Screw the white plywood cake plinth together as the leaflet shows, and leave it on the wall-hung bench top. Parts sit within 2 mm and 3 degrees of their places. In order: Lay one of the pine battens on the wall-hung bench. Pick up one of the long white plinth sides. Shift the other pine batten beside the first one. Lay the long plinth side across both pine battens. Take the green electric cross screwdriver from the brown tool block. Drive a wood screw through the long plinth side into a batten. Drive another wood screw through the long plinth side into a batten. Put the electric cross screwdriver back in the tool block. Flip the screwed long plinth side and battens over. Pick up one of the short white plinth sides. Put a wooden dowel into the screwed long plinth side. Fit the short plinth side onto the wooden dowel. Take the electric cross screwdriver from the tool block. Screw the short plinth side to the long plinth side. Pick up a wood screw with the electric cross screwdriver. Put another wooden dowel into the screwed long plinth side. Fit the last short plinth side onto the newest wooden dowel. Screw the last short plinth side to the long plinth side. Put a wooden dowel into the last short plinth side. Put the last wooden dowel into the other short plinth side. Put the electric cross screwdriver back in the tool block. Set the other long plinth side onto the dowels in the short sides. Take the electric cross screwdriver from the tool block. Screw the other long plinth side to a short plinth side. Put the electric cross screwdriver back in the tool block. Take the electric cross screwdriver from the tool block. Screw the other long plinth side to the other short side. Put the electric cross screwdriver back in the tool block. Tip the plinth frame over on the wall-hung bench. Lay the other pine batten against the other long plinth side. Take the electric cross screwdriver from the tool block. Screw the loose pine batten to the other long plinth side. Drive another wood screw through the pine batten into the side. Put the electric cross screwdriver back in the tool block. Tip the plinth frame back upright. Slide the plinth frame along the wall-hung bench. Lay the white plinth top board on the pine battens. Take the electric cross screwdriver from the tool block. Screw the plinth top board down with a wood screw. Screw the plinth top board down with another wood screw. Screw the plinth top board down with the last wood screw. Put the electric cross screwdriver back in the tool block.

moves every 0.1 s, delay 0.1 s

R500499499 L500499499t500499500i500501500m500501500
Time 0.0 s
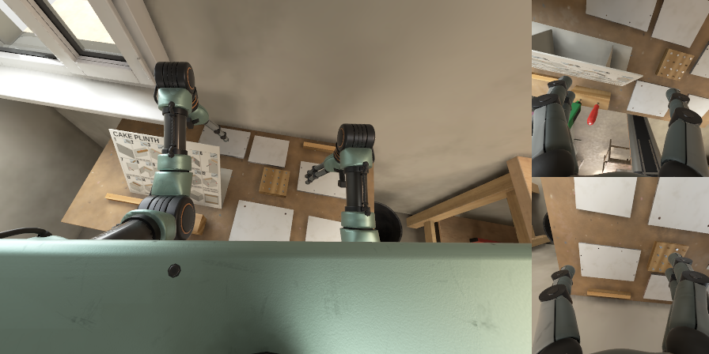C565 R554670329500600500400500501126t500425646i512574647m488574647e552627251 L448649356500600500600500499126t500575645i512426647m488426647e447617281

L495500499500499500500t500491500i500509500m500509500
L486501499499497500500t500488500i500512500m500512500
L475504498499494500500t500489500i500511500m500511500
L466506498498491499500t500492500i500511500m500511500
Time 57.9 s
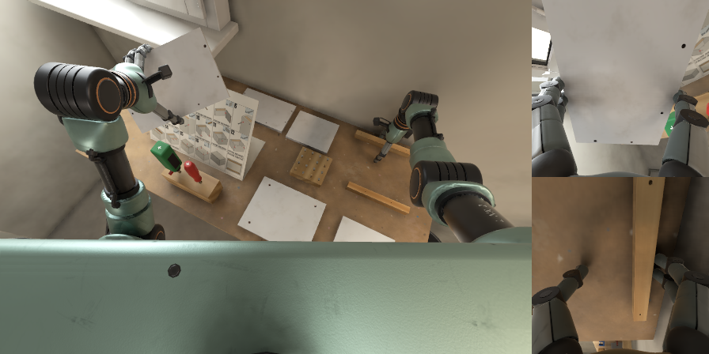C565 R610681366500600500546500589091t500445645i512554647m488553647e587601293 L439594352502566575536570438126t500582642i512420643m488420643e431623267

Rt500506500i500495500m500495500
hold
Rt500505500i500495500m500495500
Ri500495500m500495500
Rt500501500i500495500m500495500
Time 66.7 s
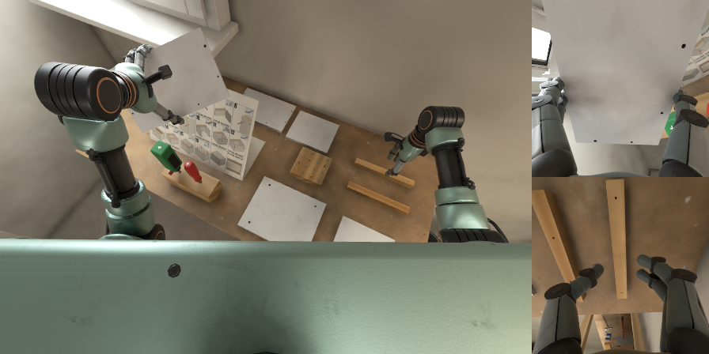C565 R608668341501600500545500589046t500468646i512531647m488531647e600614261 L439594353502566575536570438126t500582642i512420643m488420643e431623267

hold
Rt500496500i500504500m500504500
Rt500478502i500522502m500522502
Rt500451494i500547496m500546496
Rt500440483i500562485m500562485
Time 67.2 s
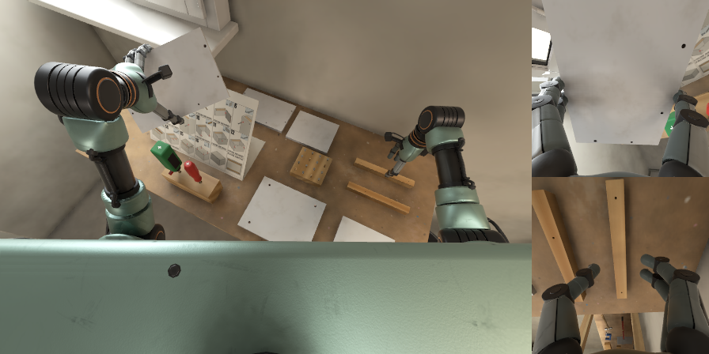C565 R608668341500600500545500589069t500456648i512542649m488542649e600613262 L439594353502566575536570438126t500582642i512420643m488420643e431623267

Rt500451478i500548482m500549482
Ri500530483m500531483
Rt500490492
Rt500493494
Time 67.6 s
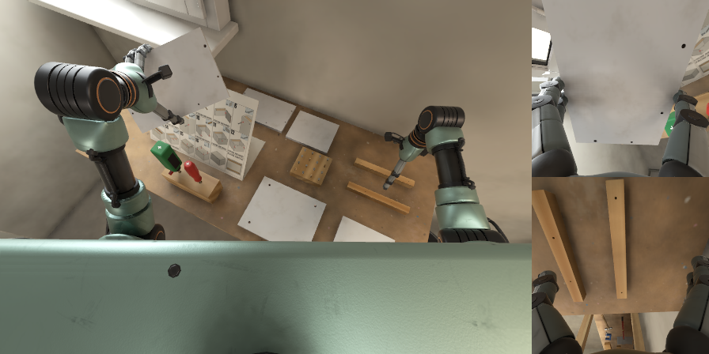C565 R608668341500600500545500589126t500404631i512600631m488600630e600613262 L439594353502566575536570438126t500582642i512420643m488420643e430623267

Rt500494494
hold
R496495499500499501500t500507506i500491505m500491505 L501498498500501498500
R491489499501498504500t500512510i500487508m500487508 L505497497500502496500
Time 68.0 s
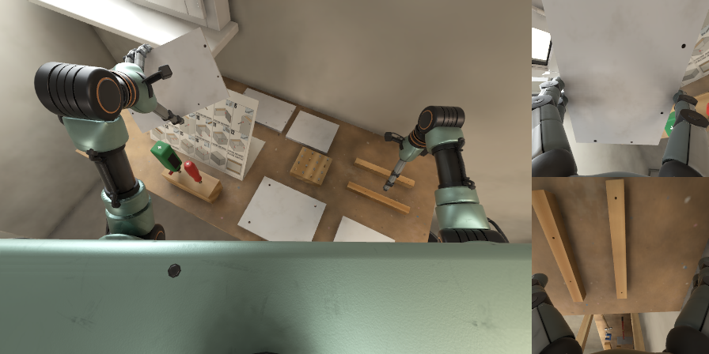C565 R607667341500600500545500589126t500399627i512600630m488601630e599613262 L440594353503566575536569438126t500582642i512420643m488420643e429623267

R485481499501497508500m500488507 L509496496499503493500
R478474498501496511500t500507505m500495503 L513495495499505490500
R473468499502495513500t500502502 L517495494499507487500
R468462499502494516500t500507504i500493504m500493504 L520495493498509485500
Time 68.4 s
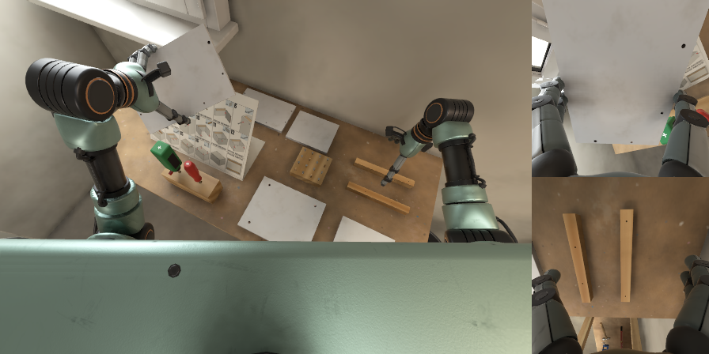C565 R598658341486599502540504592126t500410636i512589637m488590636e603611261 L445593351517565574541563434126t500582642i512420643m488420643e422621267

R465460499502494518500t500518509i500484508m500483508 L522495492498509483500
R465460499502494518500t500499500i500501500m500500501 L522494493498509483500
R465460499502494517500t500494497m500505498 L522495493498509483500
R465459499502494518500i500508496 L523495493498509483500
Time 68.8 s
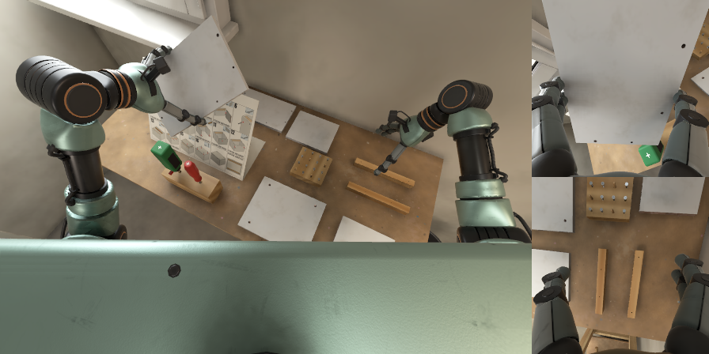C565 R585643341464593502530509595126t500417640i512583641m488583641e606609262 L455591349539561569545552428126t500582642i512420643m488420643e412619266

R465461499502493518500 L522495493498509483500
R465460499502493518500i500501499m500501499 L523494493498509483500
R465461499502494518500 L522495493498509483500
R464460499502494518500 L523495493498509483500
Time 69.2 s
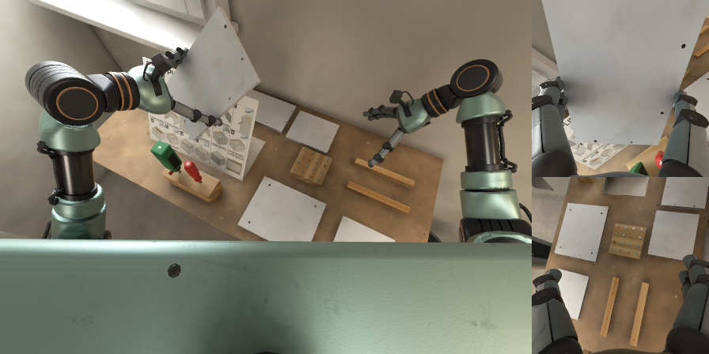C565 R570626341442581500518513597126t500410636i512588638m488588638e607607266 L465589346561552560546539420126t500582642i512420643m488420643e406617262

R465461499502493518500 L523495493498509484500
R465461500502493518500 L523495493498509484500
R465462500502494518500 L523495493498509483500
R464461499502494518500 L523495493498509483500
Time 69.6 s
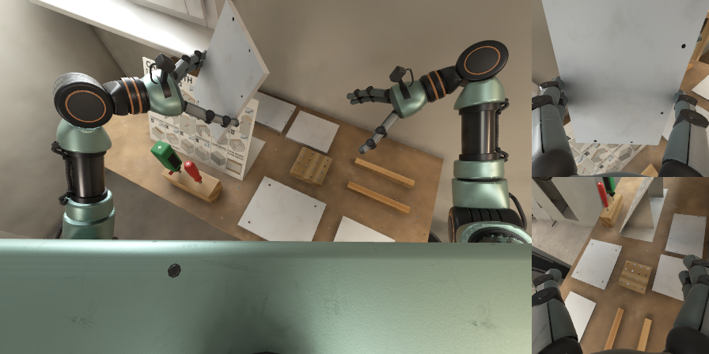C565 R554609341423564496506513599126t500410636i512588637m488588638e603607271 L475588344579537550543525413126t500582642i512420643m488420643e409619260

R464461499503494518500 L522495493499509484500
R464461499503494518500 L522495493499509484500
R464461499502493517500 L523495494498509483500
R465462499502493517500 L523496494497508483500
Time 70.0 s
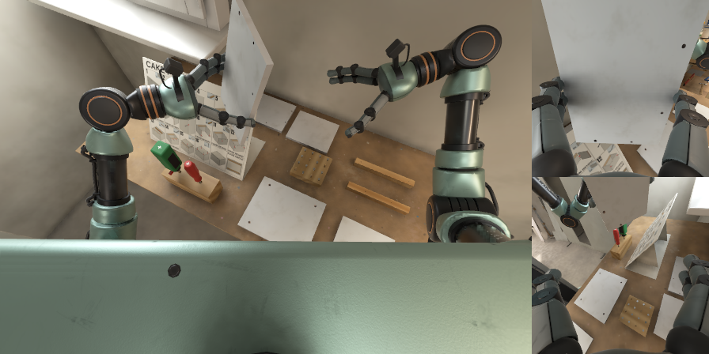C565 R538592341410542490494509599126t500410636i512588637m488588638e595609278 L485586341591517538536513408126t500582642i512420643m488420643e420624257

R466463499502494517500 L523496494498508484500
R468466499502495516500 L521496493499508486500
R471469499502495514500 L518496494499507488500
R477475499501496511500 L514497495499506490500
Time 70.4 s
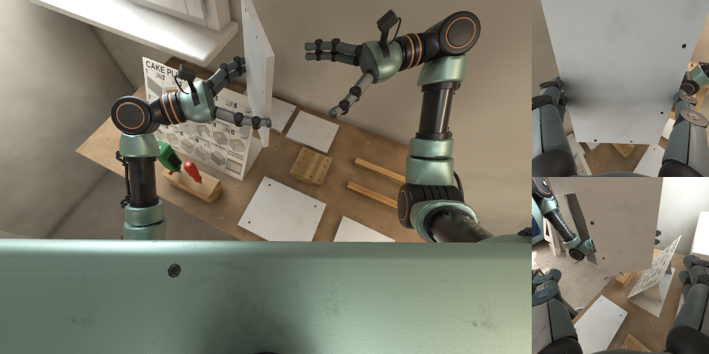C565 R524577341404521483483503598126t500410636i512588637m488588638e583610285 L495584339596497526527504404126t500582642i512420643m488420643e435626255

R483481499501497508500 L511497496499504492500
R488486499501498506500 L508497497499503495500
R493492498 L504498497499502497500
R497497498500500501500
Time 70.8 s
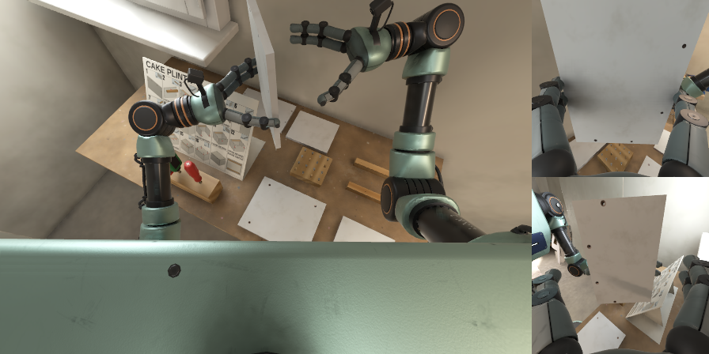C565 R518570341403510479479500598126t500410636i512588637m488588638e575609288 L499583338597487521521500402126t500582642i512420643m488420643e443627254

L500499499500500500500
L500498499
hold
R500499499
hold
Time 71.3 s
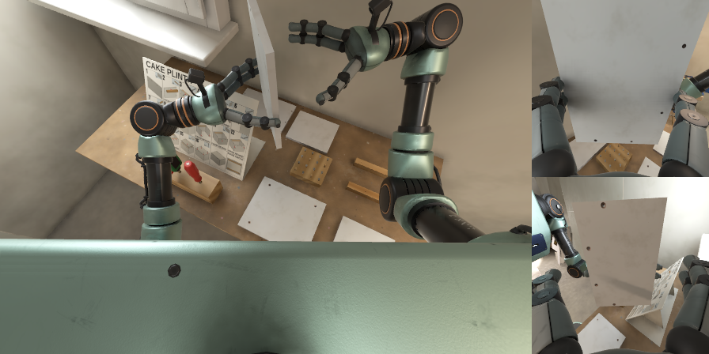C565 R517569341403510479479500598126t500410636i512588637m488588638e574610288 L500583338597487521521499402126t500582642i512420643m488420643e443627254

hold
hold
hold
L499499498
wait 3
R495499497
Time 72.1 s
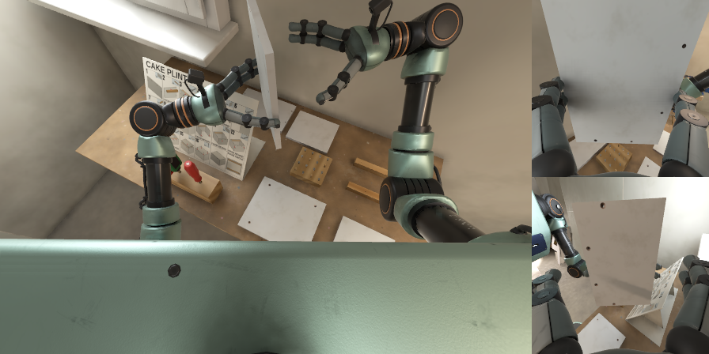C565 R517569341403510479479500598126t500410636i512588637m488588638e574609288 L499583337597487521521499402126t500582642i512420643m488420643e443627254

R489500496
R483501495
R478501495
R476501494
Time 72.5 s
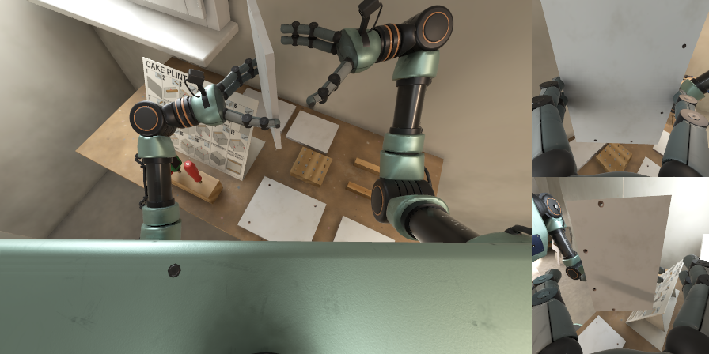C565 R512570340403510479479500598126t500410636i512588637m488588638e570611288 L499583337597487521521499402126t500582642i512420643m488420643e443627254

R476501494
R479501494
R484501495
R489500496
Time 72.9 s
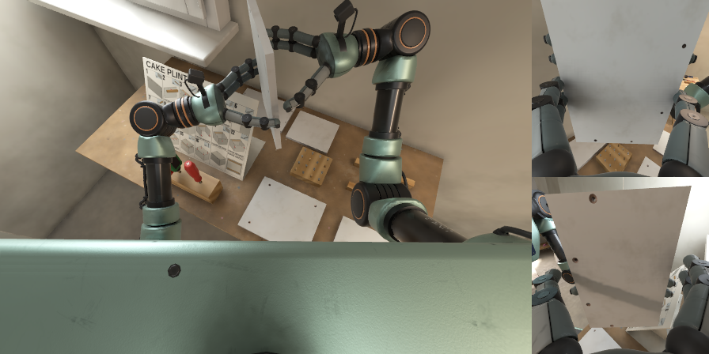C565 R502571338403510479479500598126t500410636i512588637m488588638e558613287 L500583337597487521521499402126t500582642i512420643m488420643e443627254

R493500497
hold
R499499498
hold
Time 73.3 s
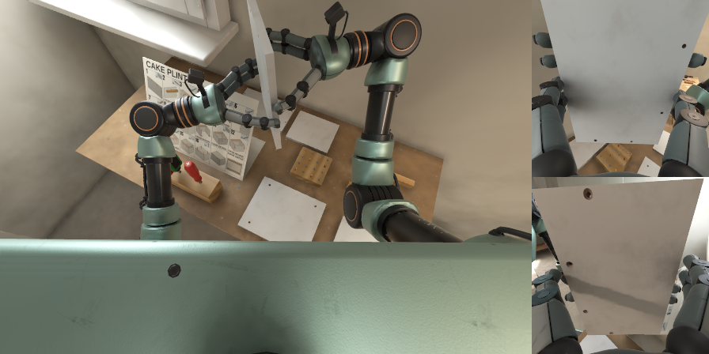C565 R500571337403510479479500598126t500410636i512588637m488588638e556613286 L500583337597487521521499402126t500582642i512420643m488420643e443627254

hold
Rt500505503i500496503m500495503
Rt500513508i500488508m500488508
Ri500488508
Rt500510505i500492504m500492504
Rt500527508i500480506m500479506
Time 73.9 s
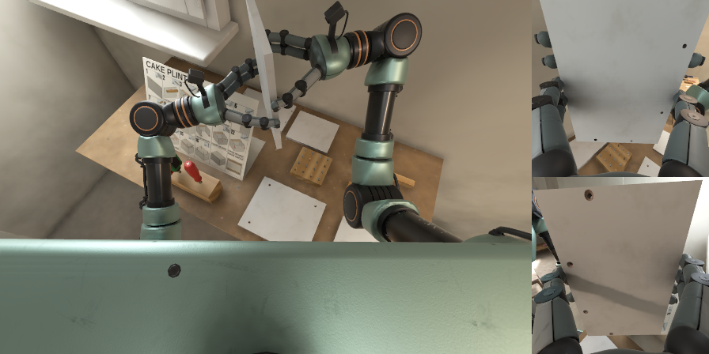C565 R500571337403510479479500598126t500417641i512583642m488583642e556613286 L499583337597487521521499402126t500582642i512420643m488420643e443627254

Rt500546509i500465508m500464508
Rt500550508i500462508m500461508
Rt500552508i500460509m500460509
Ri500461509
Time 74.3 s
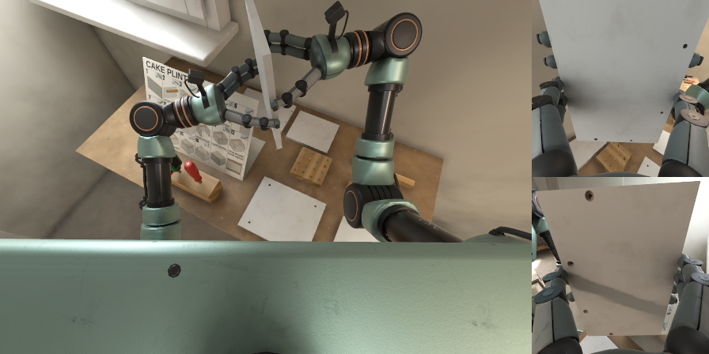C565 R500571337403510478478500598126t500419642i512580642m488580642e556613286 L499583337597487521521499402126t500582642i512420643m488420643e443627254

Rm500460509
hold
Rt500550508i500462509m500461509
Rt500543509i500468509m500467509
Rt500537508i500473508m500472508 L500499499t500468509i500525507m500525507
Rt500533509i500475508m500474508 Lt500490504i500508503m500508503
Rt500531509i500477508m500476508 Lt500501500i500499500m500499500
Rt500529508i500478507m500477507 Lt500502499i500498499m500498499
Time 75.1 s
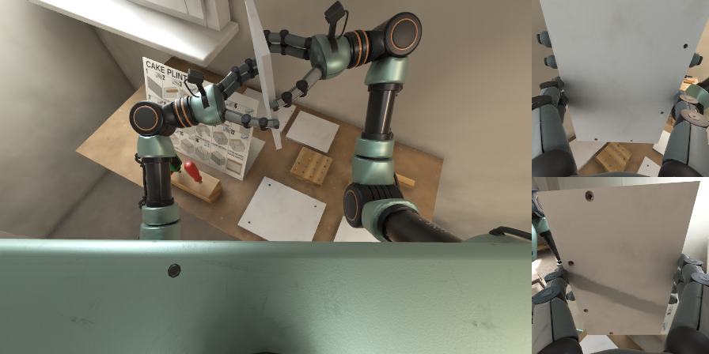C565 R500571337403510478478500598126t500418642i512580642m488580642e556613286 L499583337597487520521499402126t500585640i512419642m488419642e443627254

Rt500529508i500479507m500478507 Lt500502499i500497498m500497498
Rt500534509i500476508m500474508 Lt500502498i500496497m500496497
Rt500544509i500468509m500466509 Lt500508493i500491493m500490493
Rt500548509i500464509m500463509 Lt500506495i500493495m500493495
Lt500504497i500496497m500497497
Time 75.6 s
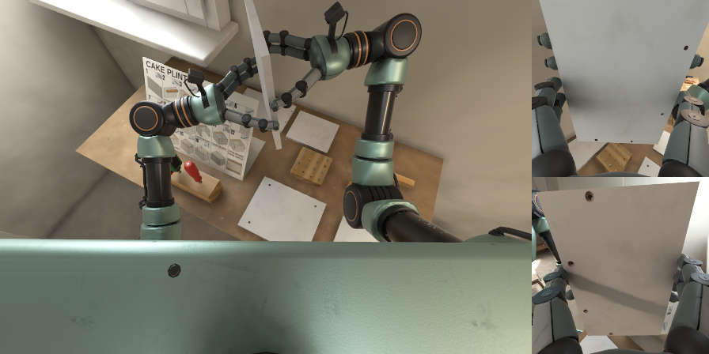C565 R500571337403510479479500598126t500419642i512580642m488580642e556613286 L499583337597487521521499402126t500588638i512415639m488414639e443627254

Lt500500501
Lt500499501
Rt500545509i500467509m500465509
Rt500543509i500468509m500467509 Lt500499500
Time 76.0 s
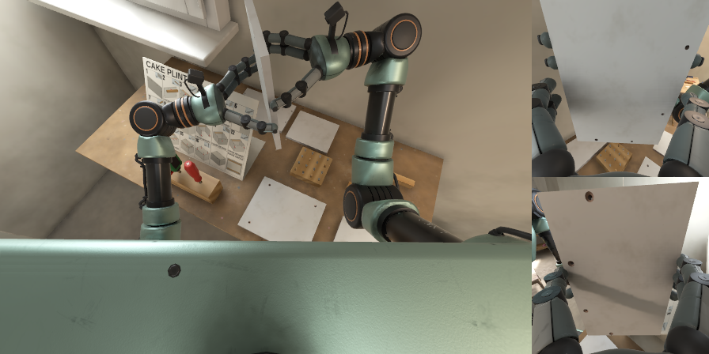C565 R500571337403510479479500598126t500418642i512580643m488580643e556613286 L499583337597487521521499402126t500590636i512411636m488411636e443627254

Rt500542509i500470508m500468509 Lm500499500
Rt500540509i500471508m500469508
R501500499500500499500t500538509i500472508m500471508
R506504499500501497500t500537509i500473508 L498499498
R513510499500502495500i500474508m500472508 L496499498
R521518500499503492500 L494500497
R527524501498504489500 L492500497
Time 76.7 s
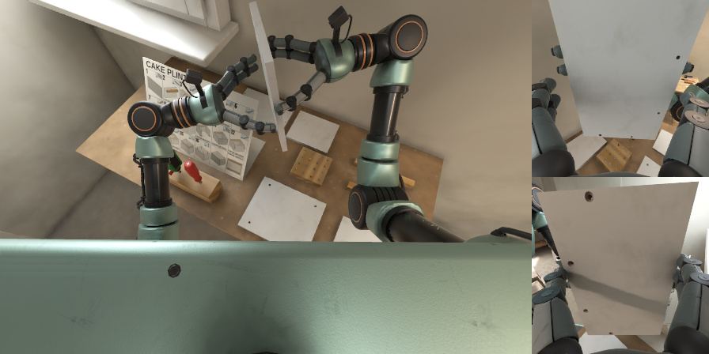C565 R504575338403515481481502598126t500418642i512580643m488580643e559613286 L498583337597487521521499402126t500590635i512411637m488410636e442627254

R533530501498505486500 L490501496
R537534501498506485500 L489501496
R537534501499506485500 L489500496
R537534501499506484500 L489500497
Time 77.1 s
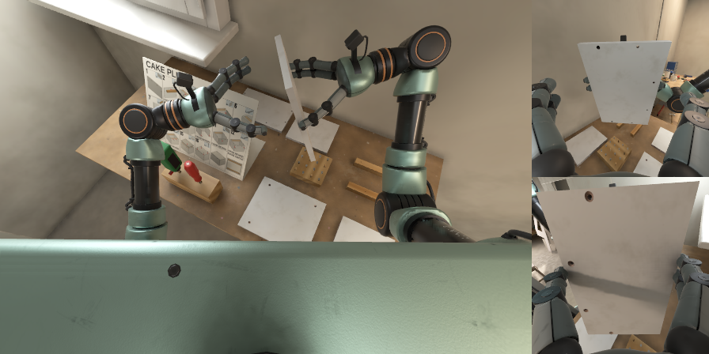C565 R520591339408536489491508599126t500418642i512580643m488580643e576615280 L493584336597487521521499402126t500590635i512411636m488410636e433627253

R537534502498506484500 L490501497
R537535502498506484500 L491500497
R538535502498505484500 L493500497
R537534501498505484500 L494500497
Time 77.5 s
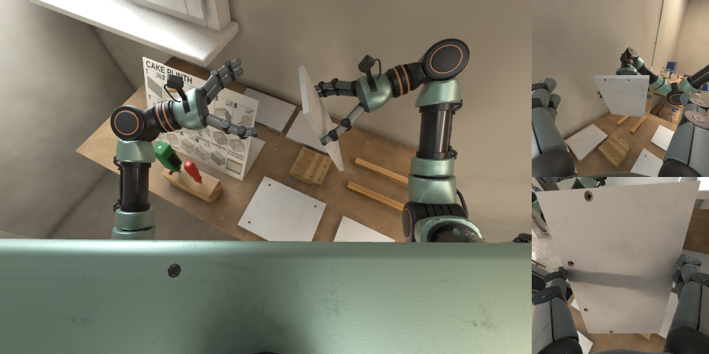C565 R536607341418556495502512599126t500418642i512580643m488580643e588614275 L490584335597487521521499402126t500590635i512411636m488410636e427626252

R537534501498506484500 L495500498
R536535502498506483500 L495500498
R536535502498506483500
R536534502498506484500 L497499498
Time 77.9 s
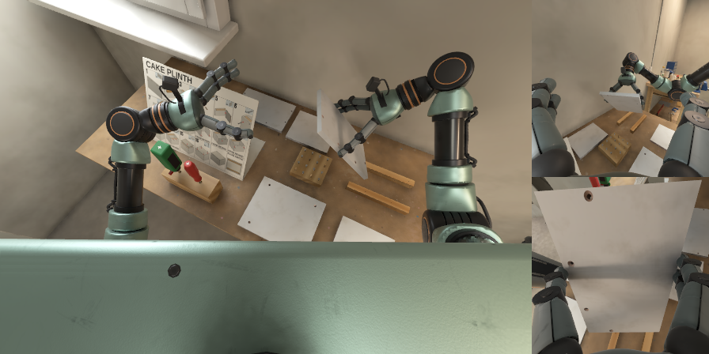C565 R550621342431572499512513598126t500418642i512580643m488580643e594613271 L488585335597487521521499402126t500590635i512411636m488410636e424626251

R537535502498506484500 L498499498
R536534502498506484500
R536534501498506484500
R537535502498506483500
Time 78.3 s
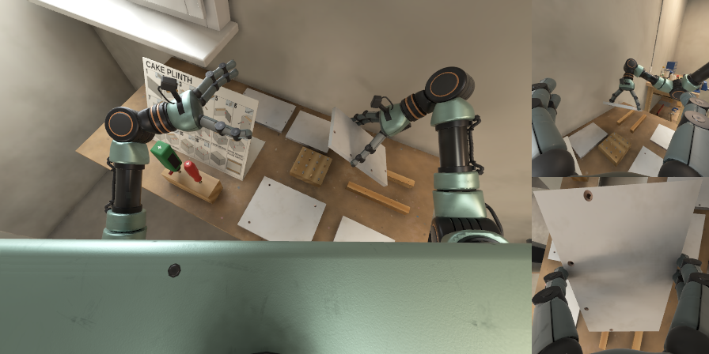C565 R569639343451587501525512596126t500418642i512580643m488580643e598613267 L487585335597487521521499402126t500590635i512411636m488410636e423626251

R536535502498506483500
R536535502498506483500
R534534502499505484500
R532531502499505485500
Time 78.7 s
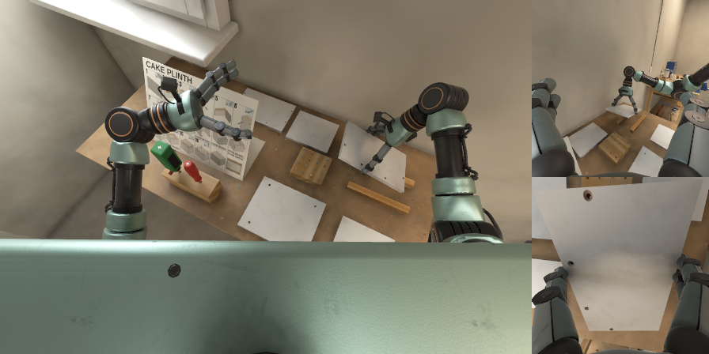C565 R585655345473596502535508593126t500418642i512580643m488580643e597614265 L487585335597487521521499402126t500590635i512411636m488410636e423626251

R529527502499505487500
R526524502499505488500
R521520501499504489500
R518517501499503491500
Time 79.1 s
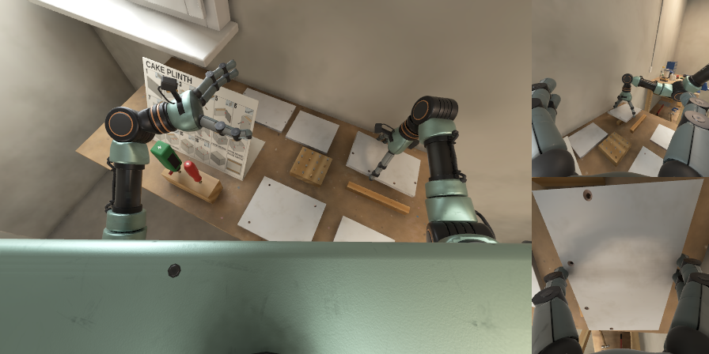C565 R596665346488599501541504591126t500418642i512580643m488580643e595614266 L487585335597487521521499402126t500590635i512411636m488410636e423626251

R515514501499502493500
R512511501500502494500
R508507500500502495500
R505504499500501496500
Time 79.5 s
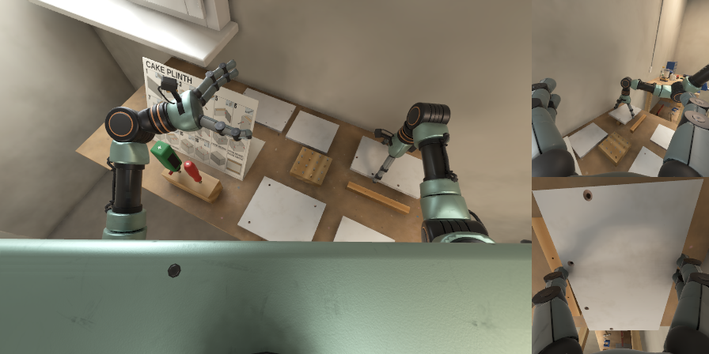C565 R602672346498600500545501589126t500418642i512580643m488580643e593615267 L487585335597487521521499402126t500590635i512411636m488410636e423625251

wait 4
R500498499
hold
hold
hold
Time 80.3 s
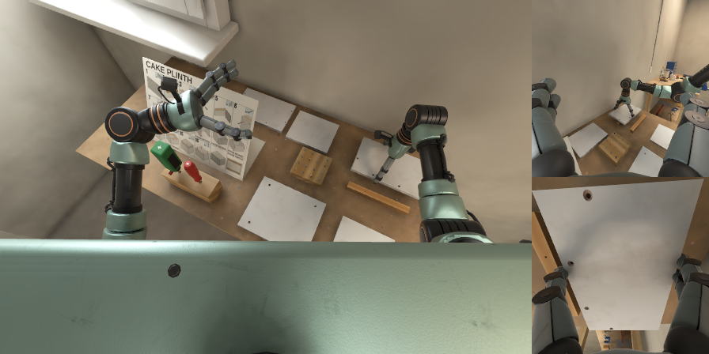C565 R603673346500600500545500589126t500418642i512580643m488580643e593615267 L487585335597487521521499402126t500590635i512411636m488410636e423626251

hold
hold
R499497499
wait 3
R498498497
R497498494
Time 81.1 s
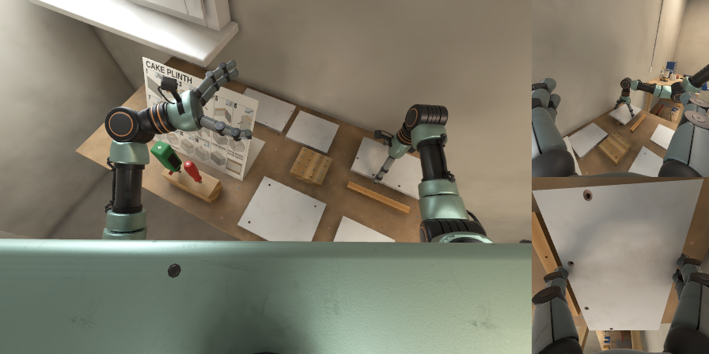C565 R603672346500600500545500589126t500418642i512580643m488580643e593615267 L487585335597487521521499402126t500590635i512411637m488410636e423626251

R495499490499500500500
R494499487499500499500
R492499485498500499500
R491500484
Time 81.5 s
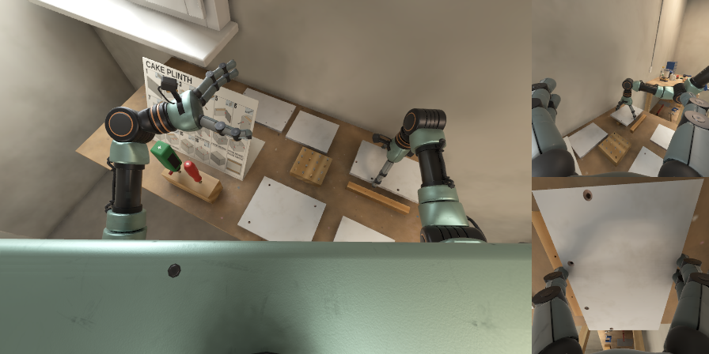C565 R601673342501600499545500589126t500418642i512580643m488580643e593616264 L487585335597487521521499402126t500590635i512411636m488410636e423626251

R491500484
R493501485499500499500
R495502488
R495504490499500500500
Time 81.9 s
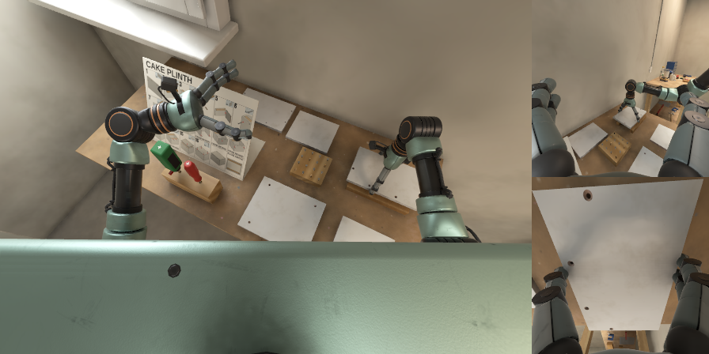C565 R598674336501600498545501589126t500418642i512580643m488580643e593618258 L487585335597487521521499402126t500590635i512411636m488410636e423626251

R496505494t500536509i500475507
R498505496
R499503498
R499501499
